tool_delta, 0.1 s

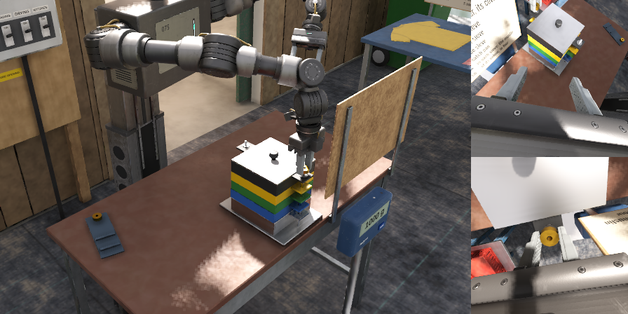R 205 816 1181, 0 100 0, 69 0 72, 29. L 231 650 1531, -22 71 -67, -95 0 31, 71. Base. Camera 1049, 0 55 83, 100 -1 0

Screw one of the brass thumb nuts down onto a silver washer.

R500500501500500500494 L500500500 B500500500
